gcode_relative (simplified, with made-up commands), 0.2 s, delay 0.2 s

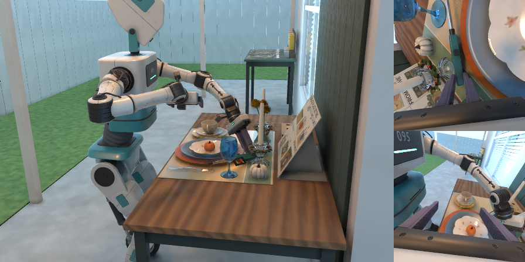R 325 -106 260, 0 91 -41, 100 1 0, 118. L 606 -93 36, 43 -45 -79, -54 57 -62, 22. Base. Camera 611 -1765 679, -14 94 -31, 99 14 -3

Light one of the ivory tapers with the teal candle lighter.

T2 G91 G1 X-2.8 Y3.1 Z9.8 A0.0 B0.0 C0.0 S0.1
